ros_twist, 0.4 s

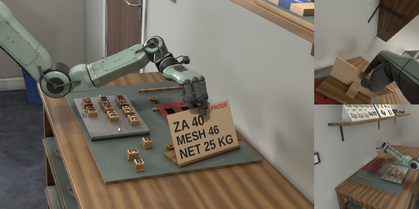R 654 -456 146, 7 -50 -86, 1 -86 51, 4, tips 20 39 148, 21 72 150, 8 52 89, -13 48 79. Base. Camera -223 -1646 819, 47 78 -41, 87 -50 5

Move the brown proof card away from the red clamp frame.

twist: {linear: {x: 0.000, y: 0.000, z: 0.000}, angular: {x: 0.00, y: 0.00, z: 0.00}}
gripper: {position: 0.001}
thumb: {thumb_x: 0.000, thumb_y: 0.009, thumb_z: 0.001}
index: {index_x: 0.000, index_y: -0.005, index_z: 0.001}
middle: {middle_x: 0.000, middle_y: 0.000, middle_z: 0.000}
ring: {ring_x: 0.000, ring_y: 0.000, ring_z: 0.000}
cmd_vel: {linear: {x: 0.000, y: 0.000}, angular: {z: 0.000}}
